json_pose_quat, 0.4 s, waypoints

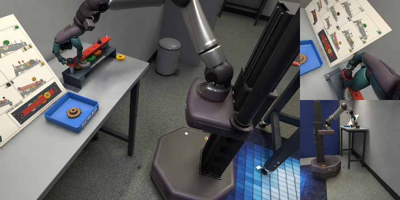R 631 190 938, 0 0 -100, 90 43 0, 33, tips 15 22 124, 24 71 125, 6 71 125, -10 41 66, -21 39 60. Base. Camera 229 742 1357, 11 -72 -68, -96 -25 10
{"arm": {"position": [0.631, 0.190, 0.938], "rotation": [0.001, 0.534, 0.845, 0.000], "gripper": 0.033, "thumb": [0.015, 0.022, 0.124], "index": [0.024, 0.071, 0.125], "middle": [0.006, 0.071, 0.125], "ring": [-0.010, 0.041, 0.066], "little": [-0.021, 0.039, 0.060]}, "base": [0.000, 0.000, 0.000]}

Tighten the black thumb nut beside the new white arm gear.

{"arm": {"rotation": [0.000, 0.535, 0.845, 0.001], "gripper": 0.021, "thumb": [0.015, 0.029, 0.124], "index": [0.024, 0.063, 0.125], "middle": [0.006, 0.063, 0.126], "ring": [-0.010, 0.041, 0.065]}}
